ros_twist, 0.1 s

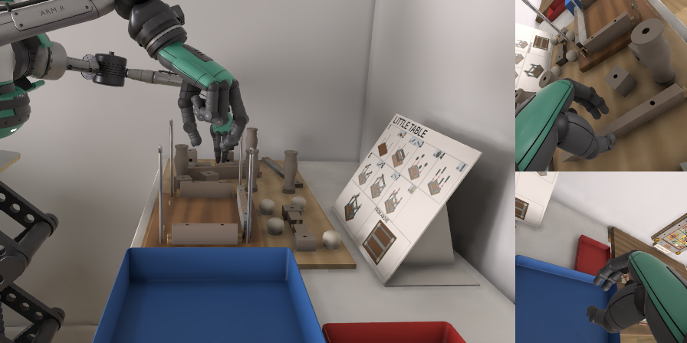R 544 -435 306, 2 0 -100, 94 -33 2, 31, tips 15 24 124, 24 70 125, 6 70 126, -10 40 66, -21 39 59. L 575 333 83, 0 1 -100, -20 98 1, 29, tips 15 -25 125, 23 -69 126, 6 -69 126, -10 -40 66, -22 -39 60. Base. Camera 537 -1140 459, 10 96 -27, 99 -9 4

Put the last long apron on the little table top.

right_twist: {linear: {x: 0.000, y: 0.000, z: 0.000}, angular: {x: 0.00, y: 0.00, z: 0.00}}
right_gripper: {position: 0.031}
right_thumb: {thumb_x: 0.000, thumb_y: 0.000, thumb_z: 0.000}
right_index: {index_x: 0.000, index_y: 0.000, index_z: 0.000}
right_middle: {middle_x: 0.000, middle_y: 0.000, middle_z: 0.000}
right_ring: {ring_x: 0.000, ring_y: 0.000, ring_z: 0.000}
right_little: {little_x: 0.000, little_y: 0.000, little_z: 0.000}
left_twist: {linear: {x: 0.005, y: -0.003, z: -0.078}, angular: {x: 0.00, y: 0.00, z: 0.00}}
left_gripper: {position: 0.029}
left_thumb: {thumb_x: 0.000, thumb_y: 0.000, thumb_z: 0.000}
left_index: {index_x: 0.000, index_y: 0.000, index_z: 0.000}
left_middle: {middle_x: 0.000, middle_y: 0.000, middle_z: 0.000}
left_ring: {ring_x: 0.000, ring_y: 0.000, ring_z: 0.000}
left_little: {little_x: 0.000, little_y: 0.000, little_z: 0.000}
cmd_vel: {linear: {x: 0.000, y: 0.000}, angular: {z: 0.00}}
